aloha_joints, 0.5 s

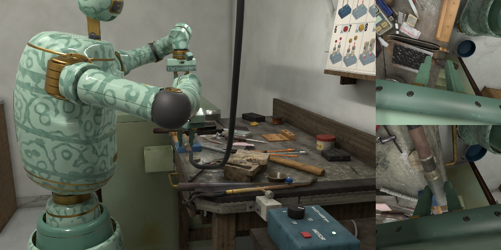R joints 91 33 -86 122 -120 82 145, 398 -12 55, -6 41 -91, -99 -17 -1, 25. L joints 119 65 -82 132 -116 127 -57, 380 262 196, -1 1 -100, -99 -16 1, 26. Torso joints 217. Base. Camera 430 -1193 376, -2 98 -22, 100 1 -2
[2.069, 1.138, -1.434, 2.304, -2.021, 2.223, -0.990, 0.24, 1.586, 0.569, -1.502, 2.138, -2.099, 1.425, 2.538, 0.22, 0.217, 0.000, 0.000, 0.000]

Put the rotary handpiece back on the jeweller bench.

[2.070, 1.137, -1.434, 2.304, -2.021, 2.224, -0.990, 0.24, 1.564, 0.701, -1.481, 2.195, -2.083, 1.414, 2.524, 0.14, 0.217, 0.000, 0.000, 0.000]
